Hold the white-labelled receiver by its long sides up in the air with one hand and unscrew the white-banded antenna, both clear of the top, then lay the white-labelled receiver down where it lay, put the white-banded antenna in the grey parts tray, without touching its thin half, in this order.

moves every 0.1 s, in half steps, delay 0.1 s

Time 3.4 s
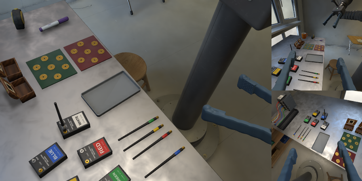C554 R499591408486577438404505529124e475573518 L549595323433529568573512567124e648624317

hold
R502500499
R507504496500496500500
R515510489501488497500e499502498
R527518482500480493500e500504496
R539524475501472490500e499504494
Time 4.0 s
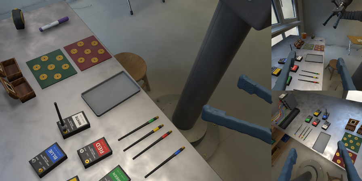C554 R501593406490578438403507524124e475573517 L549595323433529568573512567124e648624317

R554528469499466487500e498508492
R567530464494460482500e497508490
R575528458491456477500e498512489
R582524454487454473500e497514488
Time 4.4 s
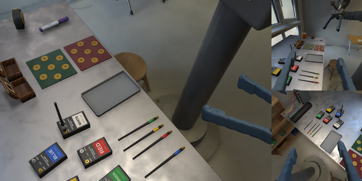C554 R512598400512576437401516501124e474574515 L549595323433529568573512567124e648624317

R585518451479456468500e496514486
R582510446474460464500e497516488
R572502442468466461500e498518485
R557494435464476458500e498520485
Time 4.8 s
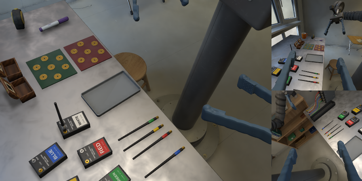C554 R527600391542563434409533474124e474576512 L549595323433529568573512567124e648624317

R535492429460488459500e498520485
R510492425461502460500e498520485
R479500420461516465500e498520485
R451514420467528471500e499520487
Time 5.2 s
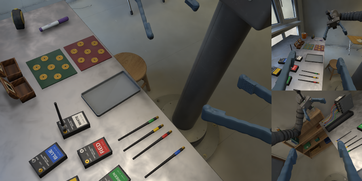C554 R529599377555532423420547462124e473579508 L549595323433529568573512567124e648624317

R422534422473540477500e501520486
R401552430479548484500e501520486
R386572444486552492500e500518488
R378588458495554499500e500514488
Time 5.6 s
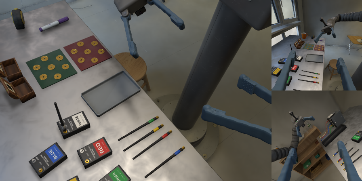C554 R513608365535517408417551478124e473583506 L549595323433529568573512567124e648624317

R377602475502554503500
R380610489509552508500e500508488
R388608503513548511500
R401600513514542513500
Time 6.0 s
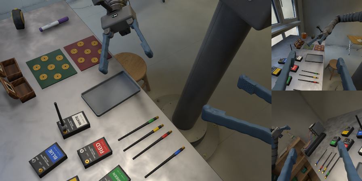C554 R495624362509521403413549502124e474586504 L549595323433529568573512567124e648624317

R416588519516536512500e499502491
R436572521516528512500
R454552517512520509500
R474532511508512507500
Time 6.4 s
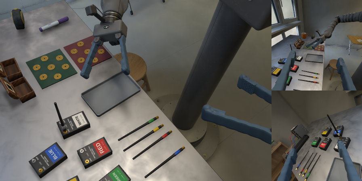C554 R483638365490529405412542522124e474586503 L549595323433529568573512567124e648624317

R487516505
hold
hold
hold
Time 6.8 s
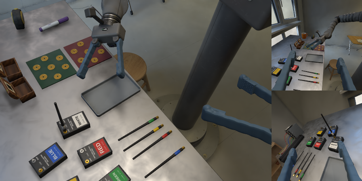C554 R481640366487531406412540525124e473586502 L549595323433529568573512567124e648624318

R501500497500500500460
R496506493503506501460
R489512485506514503460
R477526472514526508500
R467536459520536511500
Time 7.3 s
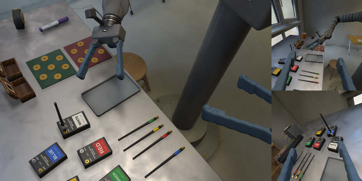C554 R479641364480534408413538532124e473585497 L549595323433529568573512567124e648624317

R457548451527546514500
R453552447531552517500
R453554447532556519460
R453554447533558518476
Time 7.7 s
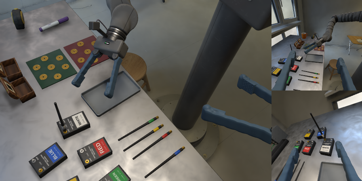C554 R472650354453544424423523560082e474585474 L549595323433529568573512567124e648624317

R456550449531554517500
R461546453529550513500
R472534463523540512500
R481524476516528507500
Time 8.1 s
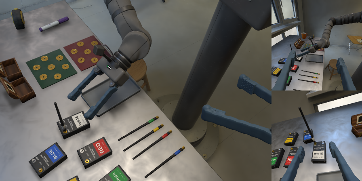C554 R465657347432549446441506581076e483593451 L549595323433529568573512567124e648624317

R490512487509516504500
hold
hold
R500500500
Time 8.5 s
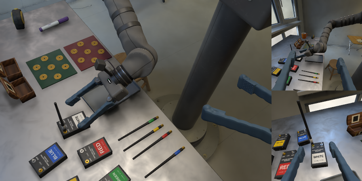C554 R463660344426550456449500586076e486595446 L549595323433529568573512567124e648624317

hold
R500502500
R496506498
R493512495
R486520492
R481530490
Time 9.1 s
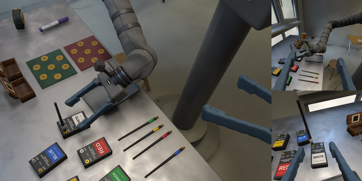C554 R462661344425550456449500586076e487595445 L549595323433529568573512567124e648624317

R477538488
R473542486
R473540486e517512481
R476536486e517510481
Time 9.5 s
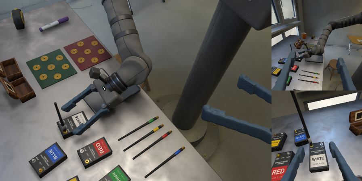C554 R458668341425550456450500586076e490598443 L549595323433529568573512567124e648624317

R481530490
R487522494500500500500
hold
hold
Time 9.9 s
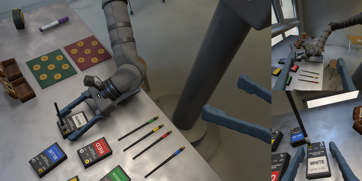C554 R455672340425550456450500586076e492600441 L549595323433529568573512567124e648624317

hold
R498500501500500500460 L500500500500500500460
R498500501500500500460 L500500500500500500460
R500500500500500500460 L500500500500500500460
R500500500500500500460
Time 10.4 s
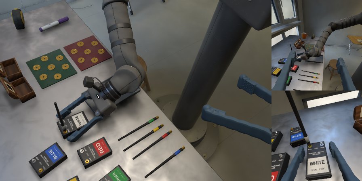C554 R455673340425550456449500586054e491600441 L549595323433529568573512567124e648624317

R500500500500500500490
R500500500500500500490 L500500500500500500460
R500500500500500500490 L500500500500500500460
L500500500500500500460
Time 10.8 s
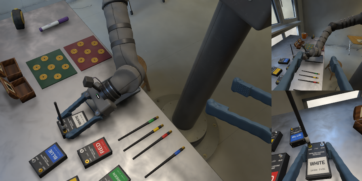C554 R455673340425550456449500586054e491600441 L549595323433529568573512567084e648624317

L500500500500500500460
L500500500500500500475
hold
hold
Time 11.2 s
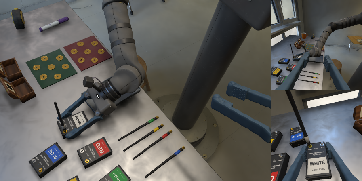C554 R455673340425550456449500586054e491600441 L549595323433529568573512567027e648624317

R500498500 L500500500498500501500
R500490500 L497500502491502505500
R500478500 L491498505481502511500
R499458498 L483496507461506520500
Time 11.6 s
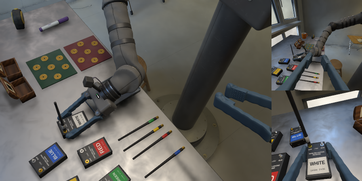C554 R455671340425550456449500586054e491599441 L548595323433531567574517566027e648624317

R502440499500498500500 L477494511445508529500
R506428499504492502500 L471492514431514536500
R512422497507484505500 L466490517423518538500e491472477
R521424497513472511500e468434521 L465490516416520539500
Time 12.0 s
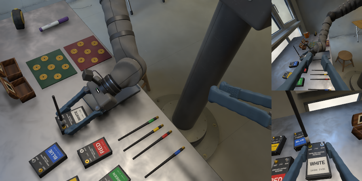C554 R456660340427550454446498584054e487592444 L544593326430541559571553546027e648620314

R529428495516462516500e467426524 L465490516415524538500
R536434495521454520500 L466490517413526534500
R541440495522448522500 L465490516413530530500
R543442494521446525500 L465490516414532527500
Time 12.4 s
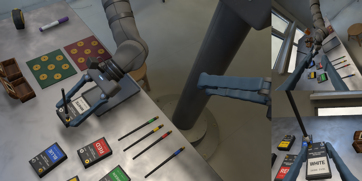C554 R462648339434548442428482567054e481580448 L537592329429554544560580500027e646611308

R543446494521444527500 L465488516415534524500e483432463
R543448494518444531500 L466488517415536521500e474430464
R543450494516446532500 L466488517415538517500e465430465
R544454495515446533500 L465490516415542513500e455430466
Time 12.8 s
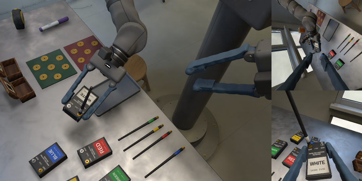C554 R468640338446545429416464541054e478567453 L532590331429563530547575453027e642599301

R544458495513448534500 L467490515415544510500e442436471
R541462495510452533500 L467488515417546504500e430440476
R536466495506456531500 L468490516419546501500e423444480
R530474496505466525500 L464496514426542499500e425444483
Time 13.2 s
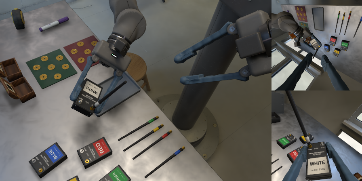C554 R477632337462540416419443509054e477558456 L525588334433573512522535409027e631588296

R520482498504476519500 L461504513436538498500e442436488
R512490500502486511500 L461516509454528497500e462440490
L464524505470518497500e475450493
L469528502485510497500e486472496
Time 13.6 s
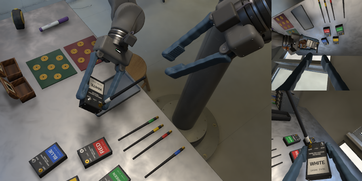C554 R479629337468538413423436499054e477555457 L519589336435576501505506400027e623578294

L478524501e493488500
L487514501e497496499
hold
L498502501
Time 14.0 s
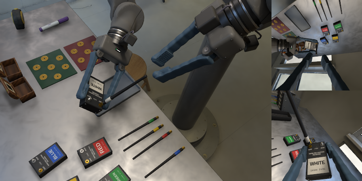C554 R479629337469538413423436499054e477556458 L515593336436577499502501400027e621576294

hold
hold
L496506500
L488514500e497498499
L477528500e493500500
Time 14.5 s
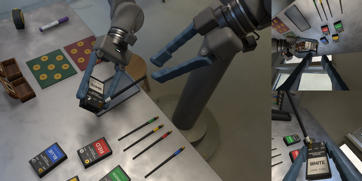C554 R479629337469538413423436499054e477556457 L514595336436577499502501400027e621576294

L465540500e485504502
L456550500501498502500e480504502
R500500500 L452558500e476508502
L449560500e473502502
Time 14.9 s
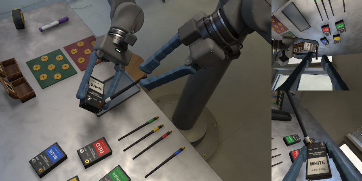C554 R479629337469538413423436499054e477556457 L508602336436577499503502400027e618577294

L449562500e470508504
L449560500e466510506
L450560501e466508506
L452558500501498502500e466510506
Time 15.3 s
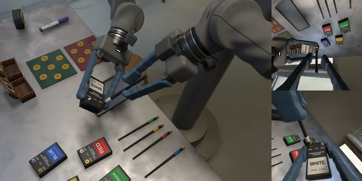C554 R479630337469538413423436499054e477556457 L498614336436577499503502400027e612578295

L456552500
L467540499
L478528501e481506504
L488514500500500500500
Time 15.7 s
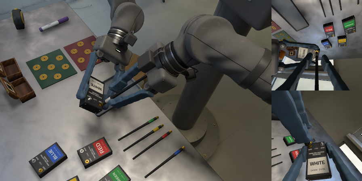C554 R479630337469538413423436499054e477556457 L492621336435576499504502400027e607580296

hold
hold
hold
L500500500500500500473
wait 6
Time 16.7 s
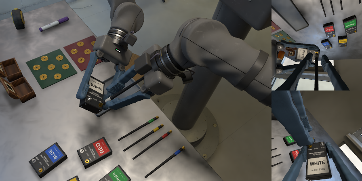C554 R479630337469538413423436499054e477556457 L492622336435576499504502400027e607580296

hold
hold
hold
L500500500502498499500
L500500500512486500500
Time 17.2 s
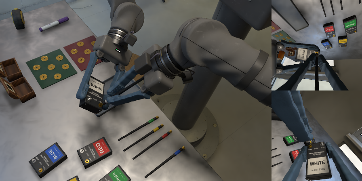C554 R479630337469538413423436499054e477556457 L492622336436576499504502400006e607580296

L500500500523470500500
L500500500547444501500
L500500500566422501500
L500500500582406501500
